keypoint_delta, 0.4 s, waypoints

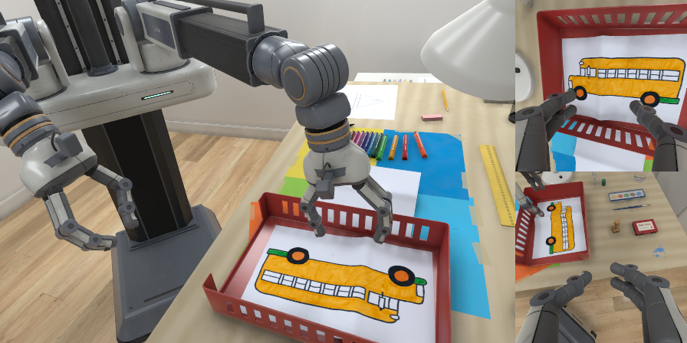R -234 303 355, 51 82 -28, -48 0 -88, 25, tips 0 -22 145, 12 21 147, -12 21 146. L 99 382 398, 18 97 -14, -90 22 37, 76, tips 0 50 146, 12 -43 147, -12 -43 147. Camera 496, -7 55 84, 99 12 0

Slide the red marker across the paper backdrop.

R500500500498500496502500504t500500500i500500499m500500500 L530464560524493493473507515t500488500i500519500m500519500
